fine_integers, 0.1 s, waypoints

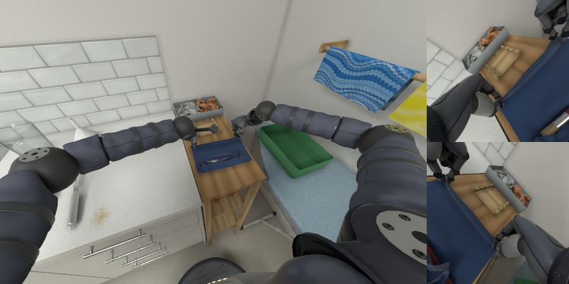R 586 -320 939, 0 0 -100, 96 28 0, 0, tips 15 41 125, 17 53 126, 6 45 63, -10 43 56, -22 42 51. L 597 -108 938, -1 0 -100, -95 30 0, 0, tips 16 -40 124, 17 -53 126, 7 -45 63, -10 -43 56, -22 -42 51. Base. Head -20 46. Camera 126 -28 1442, 66 -24 -72, -34 -94 0
58585,-31996,93870,-18820,-25153,61,0,1506,4112,12457,1659,5264,12597,648,4489,6257,-1001,4304,5588,-2179,4172,5120,59683,-10788,93845,18593,-25255,-31,0,1565,-3988,12418,1677,-5289,12606,659,-4476,6284,-974,-4339,5569,-2191,-4162,5098,0,0,0,-3503,7975

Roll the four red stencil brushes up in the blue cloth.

58204,-31853,94768,-18841,-25109,159,0,1979,7632,10521,2409,1607,10430,649,4460,6318,-994,4266,5577,-2117,4092,5145,59274,-10630,94743,18560,-25334,35,0,1960,-7387,10593,2365,-1643,10419,658,-4374,6418,-983,-4363,5552,-2133,-4098,5159,27,0,12,-3536,7968
